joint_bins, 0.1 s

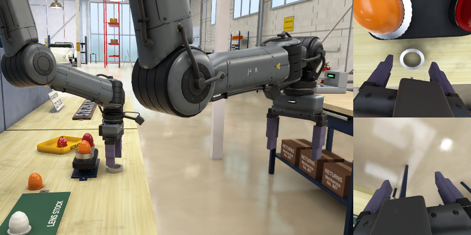R joints 7 0 4 94 -1 -102 -3, 474 -272 199, 0 0 -100, 0 -100 0, 94. L joints 5 -8 16 75 35 -75 81, 415 325 45, 0 0 -100, 77 64 0, 78. Torso joints 705. Base. Camera -237 -601 407, 70 68 -19, 70 -71 2

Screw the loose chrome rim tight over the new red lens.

128 128 128 128 128 128 128 255 131 126 132 120 124 134 129 213 128 128 128 128
